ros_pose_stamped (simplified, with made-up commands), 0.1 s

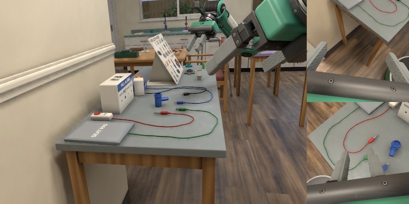R 583 -107 252, 35 63 -69, 86 -51 -2, 32. L 428 507 301, 57 -53 -63, -74 -66 -11, 110. Base. Camera 453 938 384, 27 -91 -32, -96 -26 -6
right_pose: {position: {x: 0.5828, y: -0.1069, z: 0.2521}, orientation: {x: -0.799, y: -0.453, z: -0.337, w: 0.205}}
right_gripper: {position: 0.0323}
left_pose: {position: {x: 0.4277, y: 0.5068, z: 0.3007}, orientation: {x: 0.813, y: -0.392, z: 0.412, w: 0.129}}
left_gripper: {position: 0.1100}
base: {forward: 0.0000, left: 0.0000, turn_left: 0.000}

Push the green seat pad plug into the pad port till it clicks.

right_pose: {position: {x: 0.5827, y: -0.1009, z: 0.2343}, orientation: {x: -0.835, y: -0.386, z: -0.352, w: 0.176}}
left_pose: {position: {x: 0.4279, y: 0.5068, z: 0.3006}, orientation: {x: 0.812, y: -0.392, z: 0.412, w: 0.128}}
base: {forward: 0.0000, left: -0.0001, turn_left: 0.000}
